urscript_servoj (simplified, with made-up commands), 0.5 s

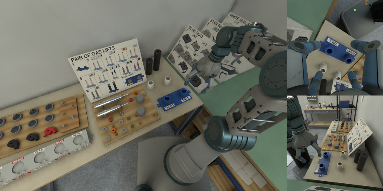R joints 58 -52 -1 115 -16 66 -96, 450 -123 194, -2 11 -99, -24 96 11, 110, tips 0 -63 158, 66 0 158, 0 66 158, -66 0 158. Torso joints 525. Base. Head 1 57. Camera 10 164 724, 55 1 -84, 2 -100 0
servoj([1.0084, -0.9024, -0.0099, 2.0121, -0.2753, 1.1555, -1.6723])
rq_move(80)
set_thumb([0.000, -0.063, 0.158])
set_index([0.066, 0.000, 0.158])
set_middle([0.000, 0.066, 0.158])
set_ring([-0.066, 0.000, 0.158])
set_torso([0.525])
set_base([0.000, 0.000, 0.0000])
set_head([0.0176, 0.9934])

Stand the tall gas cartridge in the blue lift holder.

servoj([0.7711, -1.1372, -0.0697, 2.1423, -0.0664, 1.0670, -1.6575])
rq_move(145)
set_thumb([0.000, -0.041, 0.158])
set_index([0.044, 0.000, 0.158])
set_middle([0.000, 0.044, 0.158])
set_ring([-0.044, 0.000, 0.158])
set_base([0.000, 0.000, -0.0006])
set_head([0.0159, 0.9930])
